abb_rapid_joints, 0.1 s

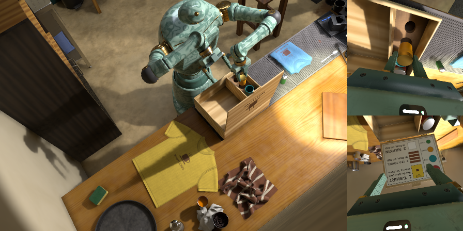R joints 144 37 -84 117 -128 109 -140, 500 -113 398, 74 9 -67, -11 99 1, 109. L joints 119 25 -92 111 -122 108 -128, 482 61 167, 22 1 -98, 0 100 1, 39. Torso joints 220. Base. Camera 1142 -649 1650, -43 15 -89, 58 80 -15
T_ROB_R: MoveAbsJ [144.1,37.3,-83.8,116.7,-128.2,108.5,-139.8], vmax, fine, tool0;
T_ROB_R: g_MoveTo 108.6;
T_ROB_L: MoveAbsJ [119.3,24.6,-91.9,111.2,-121.9,107.7,-128.0], vmax, fine, tool0;
T_ROB_L: g_MoveTo 39.0;
Set_torso [220.4];
Set_base [0.0,0.0,0.0];

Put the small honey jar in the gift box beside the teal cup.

T_ROB_R: MoveAbsJ [144.0,37.3,-83.8,116.8,-128.2,108.4,-139.7], vmax, fine, tool0;
T_ROB_L: MoveAbsJ [116.7,24.7,-91.5,111.9,-124.4,107.9,-127.4], vmax, fine, tool0;
T_ROB_L: g_MoveTo 34.6;
Set_base [0.1,0.0,0.0];
